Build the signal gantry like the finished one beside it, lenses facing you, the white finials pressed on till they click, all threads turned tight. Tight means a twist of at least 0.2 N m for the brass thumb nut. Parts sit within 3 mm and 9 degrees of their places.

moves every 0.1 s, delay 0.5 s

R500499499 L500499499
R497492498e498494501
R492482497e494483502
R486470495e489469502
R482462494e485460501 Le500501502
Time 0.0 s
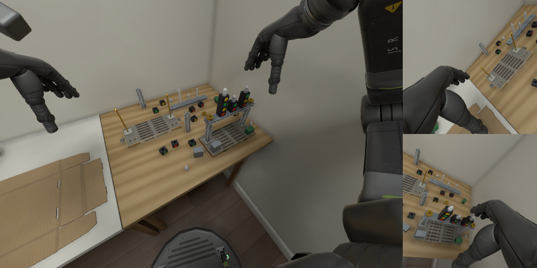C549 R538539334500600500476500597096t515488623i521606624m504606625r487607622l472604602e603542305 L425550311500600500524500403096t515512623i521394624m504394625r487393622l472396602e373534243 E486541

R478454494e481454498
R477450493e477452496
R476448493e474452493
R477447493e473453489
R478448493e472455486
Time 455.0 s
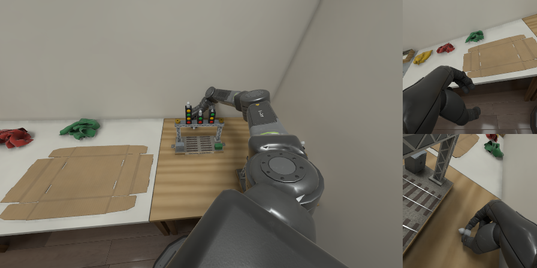C545 R496640406501599490400500493002t515534624i516558625m507544566r490541558l479540553e552564353 L368570223525596510542499409036t515479624i524428626m506428625r490460566l478461560e397574146 E449543

R494441492e508480498
R490444487
R487444483
R484446479
R482448478
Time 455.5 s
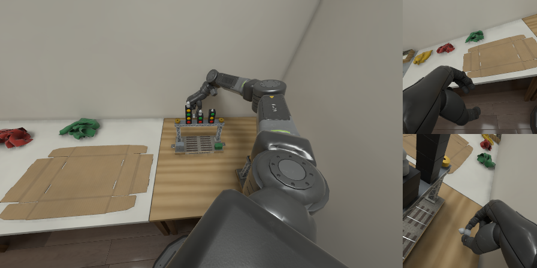C545 R495616406501600490400500493003t515534624i516559625m507545563r490542556l478541551e559555352 L368570223525596510542499409036t515479624i524428626m506428625r490460566l478461560e397574146 E449543

R480449476
R480449476
R482453478e491483501
R485460481
R492476488
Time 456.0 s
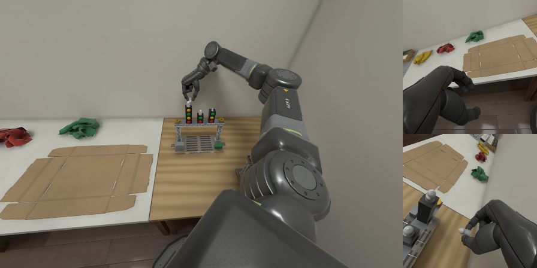C545 R490587399501600490400500493003t515534624i516559625m507545563r490543556l478542551e563546350 L368570222525596510542499409036t515479624i524428626m506428625r490460566l478461560e397574146 E449543

hold
hold
hold
hold
hold
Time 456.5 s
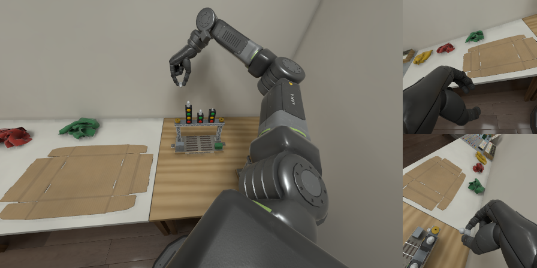C545 R481563388501600490400500493003t515534624i516559625m507545563r490543556l478542551e560539351 L368570222525596510542499409036t515479624i524428626m506428625r490460566l478461560e397574146 E449543

R500499499 B501502495
B501505487
B502508476
B504511466
B505514457
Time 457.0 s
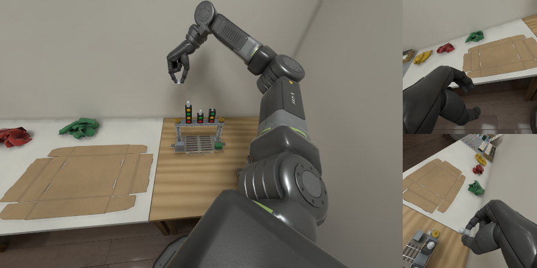C545 R480561387501599490400500493003t515534624i516559625m507545563r490543556l478542551e560539350 L368570222525596510542499409036t515479624i524428626m506428625r490460566l478461560e397574146 E449543

B506518449
B507520442
B508522434
B508524428
B509525424
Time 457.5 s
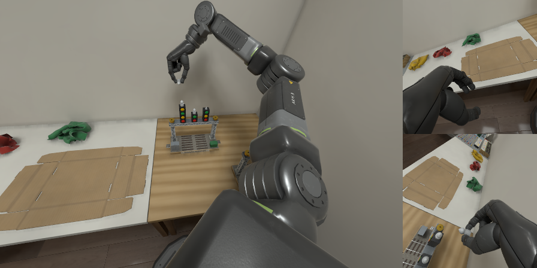C545 R480561387501599490400500493003t515534624i516559625m507545563r490543556l478542551e558539352 L368569222525596510542499409036t515479624i524428626m506428625r490460566l478461560e398574145 E449543

B510527419
B511528415
B511528415
B511528416
B511528415
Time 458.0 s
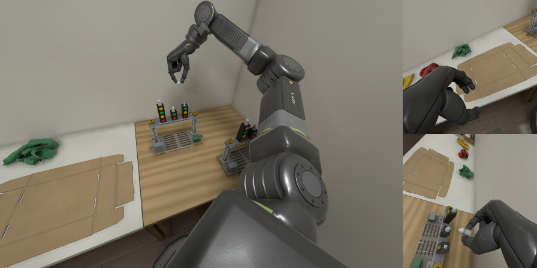C545 R480561387501599490400500493003t515534624i516559625m507545563r490543556l478542551e557539353 L368570222525596510542499409036t515479624i524428626m506428625r490460566l478461560e400574144 E449543

B510527418
B509526421
B509525426
B508523431
B508521436
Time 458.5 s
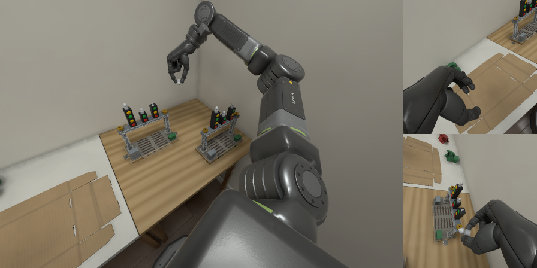C545 R480561387501599490400500493003t515534624i516559625m507545563r490543556l478542551e557539353 L368570222525596510542499409036t515479624i524428626m506428625r490460566l478461560e400574144 E449543

B506518445
B505516454
B504513462
B503510471
B502506481
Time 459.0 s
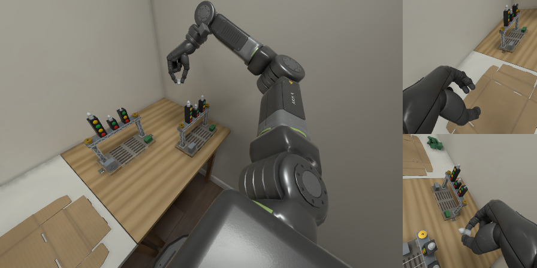C545 R480561387501599490400500493003t515534624i516559625m507545563r490543556l478542551e558539353 L368570222525596510542499409036t515479624i524428626m506428625r490460566l478461560e400574144 E449543

B501503491
hold
hold
hold
hold
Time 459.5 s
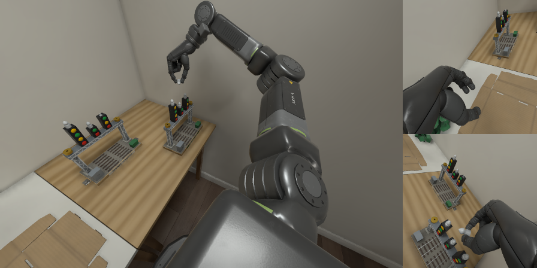C545 R480561387501599490400500493003t515534624i516559625m507545563r490543556l478542551e559539351 L368570222525596510542499409036t515479624i524428626m506428625r490460566l478461560e398574146 E449543

hold
E505499
E526498
E558495
E593493
E616491
E622490
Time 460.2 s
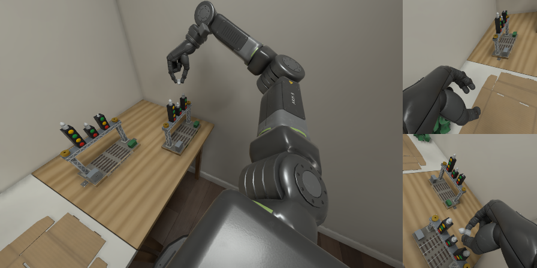C545 R480561387501599490400500493003t515534624i516559625m507545563r490543556l478542551e560539351 L368570222525596510542499409036t515479624i524428626m506428625r490460566l478461560e397574146 E449543

E609491
E578494
hold
hold
hold
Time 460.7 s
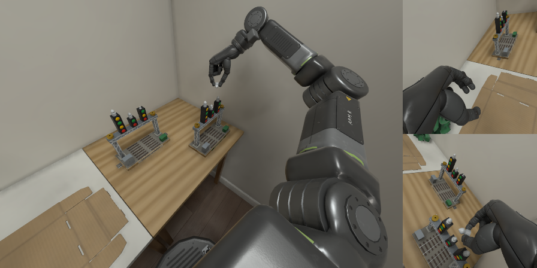C545 R528561385498599490403500524003t515534624i516559625m507545563r490543556l478542551e593539327 L372570262527596502512499401036t515479624i524428626m506428625r490460566l478461560e376574181 E467542

hold
hold
hold
hold
Lt506497500i500495500m500499500
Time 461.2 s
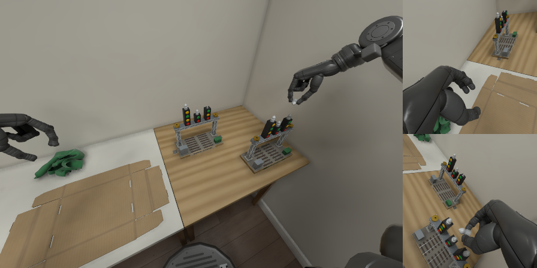C544 R587562362494599492420500559003t515534624i516559625m507545563r490543556l478542551e624539283 L395570309526596492473499404036t515479624i524428626m506428625r490460566l478461560e367574232 E490540

Lt530484497i501475498m500488502r500502506l501500501
Lt549463484i502452490m500455500r498490535l499498518
Lt546445468i502444479m499436489r494447553l491474542
Lt518438456i501459478m498438475r493403529l481431533
Lt488449462r494407495l481420505
Lt486473480i500493493m499490492r499454485l488450490
Lt494493495i500504503m499503503r500489492l497483489
Lt500506507i498547518m500533519r501511508l499500500
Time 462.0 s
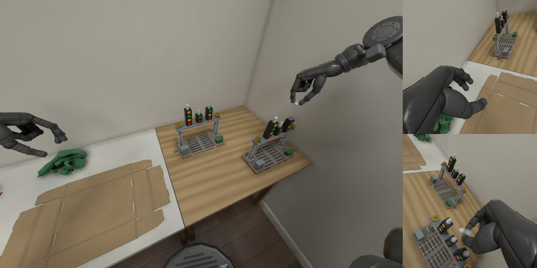C544 R588562361494599492420500560003t515534624i516559625m507545563r490543556l478542551e624539282 L396570310526596491472499404042t545464622i525402624m507411628r490462578l479462565e367574233 E490540

Lt497518517i495588498m500585509r504558515l504526513
Lt486527522i495584460m501601466r507595485l514567503
Lt478528518i496548448m501569440r506582447l518575469
Lt481517509i499511466m501523449r504539441l512548451
Lt489510505
